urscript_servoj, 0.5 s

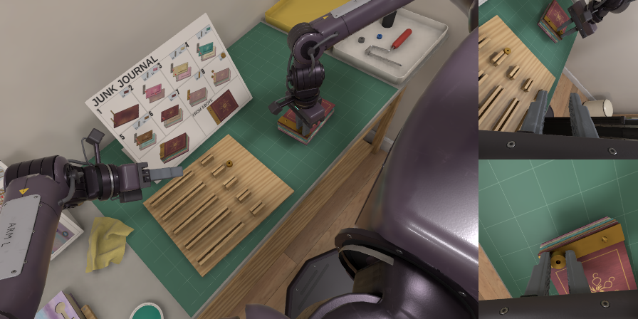R joints 67 53 -96 103 -68 -19 66, 408 -234 58, 0 0 -100, 94 -33 0, 18. L joints 97 46 -118 81 -45 61 -97, 496 133 250, -32 -76 -57, -71 -21 67, 26. Torso joints 824. Base. Camera 118 250 831, 41 -33 -85, -77 -63 -13
servoj([1.1704, 0.9319, -1.6766, 1.7969, -1.1901, -0.3274, 1.1537]) # right
rq_move(214) # right
servoj([1.6947, 0.7978, -2.0586, 1.4178, -0.7815, 1.0631, -1.6949]) # left
rq_move(194) # left
set_torso([0.824])
set_base([0.000, 0.000, 0.0000])

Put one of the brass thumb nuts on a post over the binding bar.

servoj([1.0760, 0.9344, -1.5530, 1.7847, -1.2428, -0.3597, 2.1493]) # right
rq_move(254) # right
set_base([0.000, 0.000, 0.0002])
